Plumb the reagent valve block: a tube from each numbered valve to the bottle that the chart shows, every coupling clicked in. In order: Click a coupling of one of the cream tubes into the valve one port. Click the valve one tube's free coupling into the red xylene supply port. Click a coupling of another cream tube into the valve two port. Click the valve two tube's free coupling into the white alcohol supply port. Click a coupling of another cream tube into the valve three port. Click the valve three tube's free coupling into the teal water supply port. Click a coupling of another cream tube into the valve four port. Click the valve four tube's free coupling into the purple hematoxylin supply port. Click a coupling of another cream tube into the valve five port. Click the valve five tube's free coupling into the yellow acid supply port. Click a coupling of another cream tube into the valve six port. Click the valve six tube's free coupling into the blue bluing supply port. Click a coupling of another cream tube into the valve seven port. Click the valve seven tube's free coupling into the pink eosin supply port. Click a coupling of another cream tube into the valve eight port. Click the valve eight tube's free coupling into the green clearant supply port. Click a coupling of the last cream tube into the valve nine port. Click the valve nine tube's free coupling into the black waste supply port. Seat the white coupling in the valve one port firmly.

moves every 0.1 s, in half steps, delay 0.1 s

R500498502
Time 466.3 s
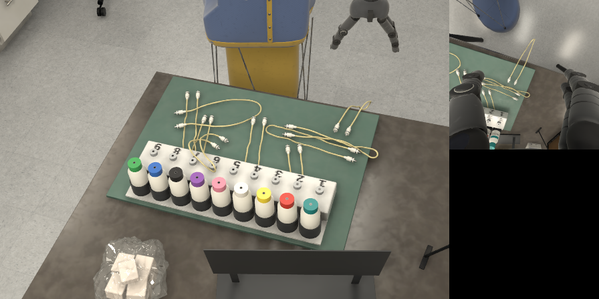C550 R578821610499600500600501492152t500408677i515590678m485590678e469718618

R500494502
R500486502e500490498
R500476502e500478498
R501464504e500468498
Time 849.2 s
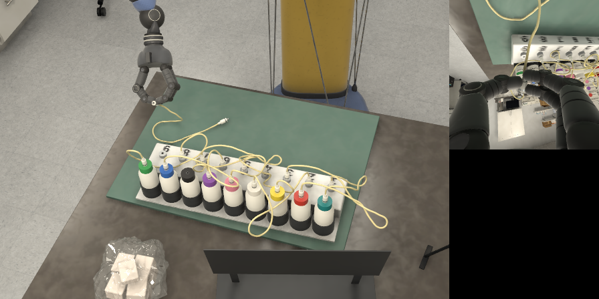C550 R419840576501567426595477480001t500486660i515507660m485513661e363756732

R506502489483534455500e499512513
R507502491484534453500
R507500491484532453500
R505506491484532453500
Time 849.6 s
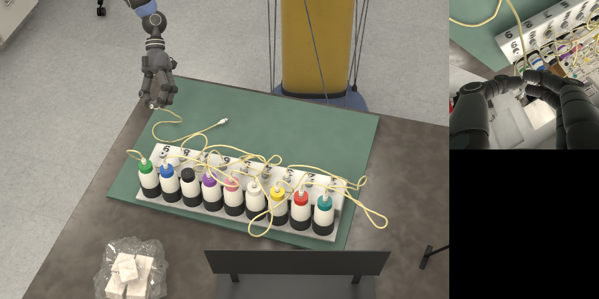C550 R419840573500558418572443460001t500486660i515507660m485513661e363759734

R504506489482532453500
R504504489482530453500
R505504491483528451500
R503504492482528449500e500514496
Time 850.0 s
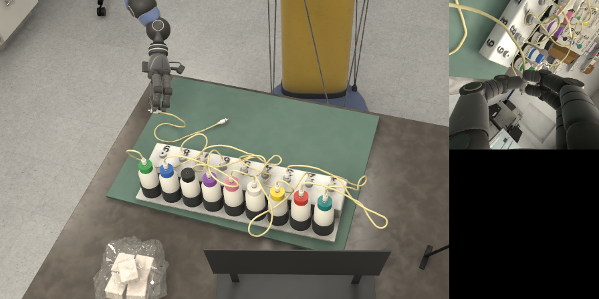C550 R420842570499548412536418455001t500486660i515507660m485513661e362763734

R505504491480526450500
R505506491481524452500
R504508494480524450500
R504506494479522448500
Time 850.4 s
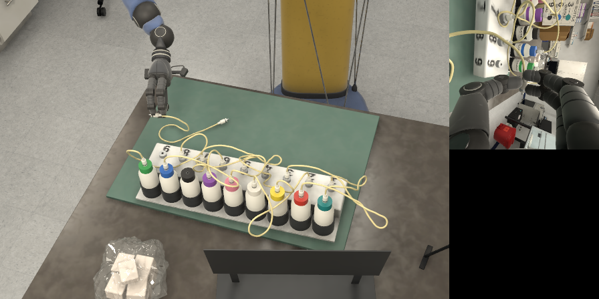C550 R420844567496536407487407465001t500486660i515507660m485513661e363768731

R503506492480522450500e506524473
R503508492478520450500
R505508491478518449500
R503508492477518447500
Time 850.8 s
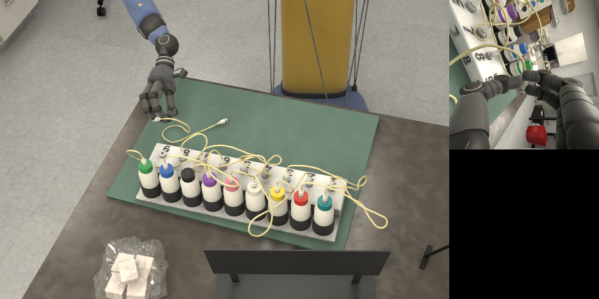C550 R420845565493526404451415481001t500486660i515506660m485513661e364772727

R505508491477516447500e513530464
R505508491478514449500
R504510489478514449500
R503514488475512448500
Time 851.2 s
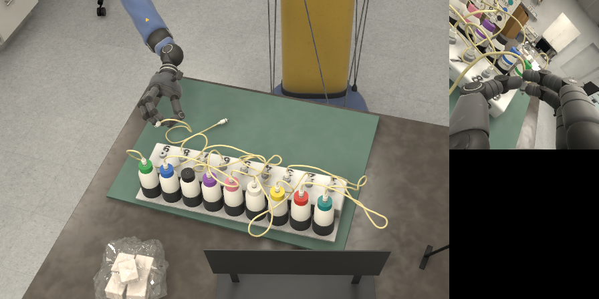C550 R420847563489514402419441500001t500486660i515506660m485513661e366778721

R503512486476510449500e521546458
R502514484477510453500e523544457
R503516477481506460500e524540455
R500522470485504470500
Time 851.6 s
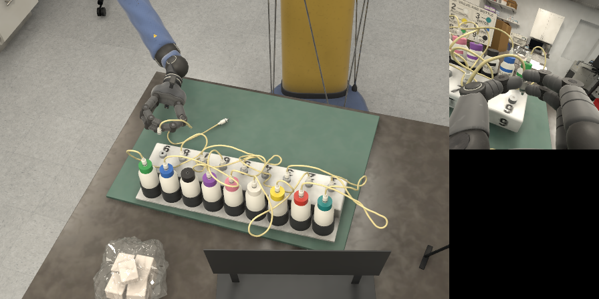C550 R420851558484502401403482515001t500486660i515506660m485513661e372789710

R496516465491504484500
R497512469
R498502481t500514491i500491495m500486493
R502496495500500500500t500513492i500492496m500487494
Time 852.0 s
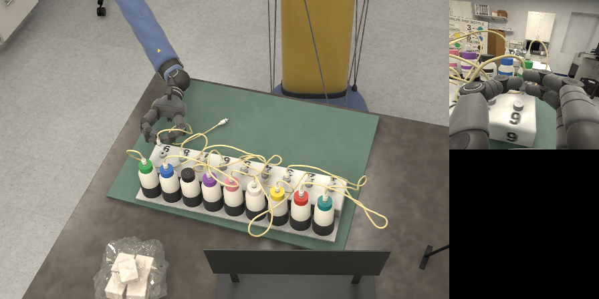C550 R419855551482498402402493518001t500486660i515506660m485513661e375794705

Rt500512492i500493496m500488494
R503496503
hold
hold
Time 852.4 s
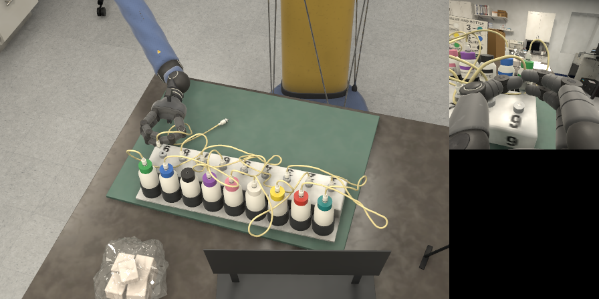C550 R419855551482498402402493518000t500486660i515503658m485513662e375793705

hold
hold
hold
R507516506499500503500
